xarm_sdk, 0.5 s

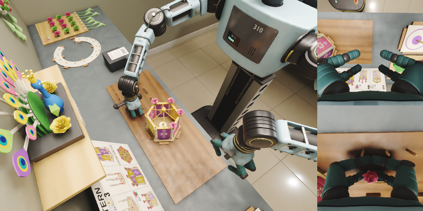R 560 -159 3, 0 0 -100, -1 -100 0, 0, tips 19 -5 110, 19 8 110, -19 16 109, -19 -14 109. L 425 294 210, 1 0 -100, 0 100 0, 36, tips 19 26 110, 19 -26 111, -19 -26 110, -19 26 110. Base. Camera 709 322 789, -30 -47 -83, -85 53 0
right.set_servo_cartesian([560.3, -159.1, 3.1, 179.9, 0.0, -0.5])
right.set_gripper_position(0)
right.move_thumb(18.6, -5.1, 109.6)
right.move_index(18.6, 7.8, 109.9)
right.move_middle(-18.6, 16.0, 108.8)
right.move_ring(-18.6, -14.2, 108.9)
left.set_servo_cartesian([425.3, 294.0, 209.9, -179.9, 0.4, -179.9])
left.set_gripper_position(275)
left.move_thumb(18.6, 26.1, 110.4)
left.move_index(18.6, -26.3, 110.6)
left.move_middle(-18.6, -26.2, 110.4)
left.move_ring(-18.6, 26.1, 110.4)
base.move(0.0, 0.0, 0.0)

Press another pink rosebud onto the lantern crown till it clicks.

right.set_servo_cartesian([561.7, -135.1, 86.5, 179.9, 0.0, -0.5])
right.move_thumb(18.6, -3.9, 109.0)
right.move_index(18.6, 5.9, 107.7)
right.move_middle(-18.6, 13.2, 107.9)
right.move_ring(-18.6, -11.4, 108.0)
left.set_servo_cartesian([425.1, 294.0, 209.9, -180.0, 0.4, -179.9])
left.set_gripper_position(274)
left.move_thumb(18.6, 26.3, 110.3)
left.move_index(18.6, -26.9, 110.5)
left.move_middle(-18.6, -26.3, 110.4)
left.move_ring(-18.6, 26.4, 110.3)
